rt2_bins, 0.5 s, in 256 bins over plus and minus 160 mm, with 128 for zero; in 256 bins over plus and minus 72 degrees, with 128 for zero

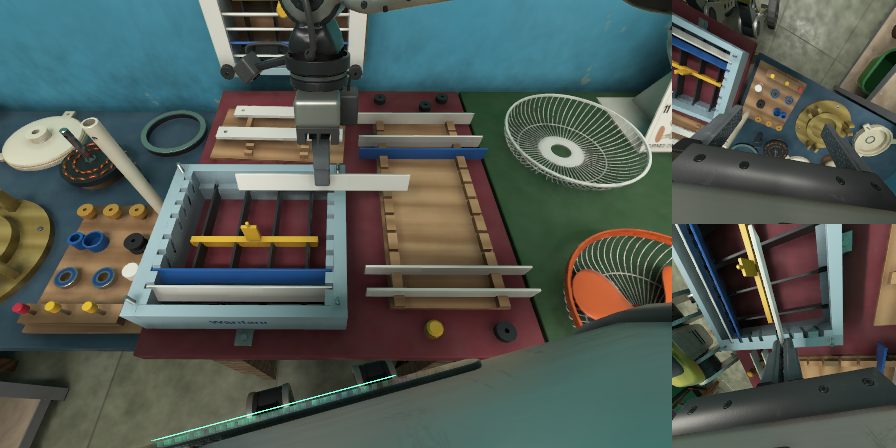R 389 -62 123, -27 6 -96, 94 -22 -28, 3. L 340 350 276, 0 0 -100, 0 100 0, 110. Base. Head -13 57. Camera 108 -16 439, 52 -12 -84, -23 -97 0

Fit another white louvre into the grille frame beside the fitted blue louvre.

0 100 208 121 131 141 128 255 128 128 128 128 128 128 0 128 128 128 128 128
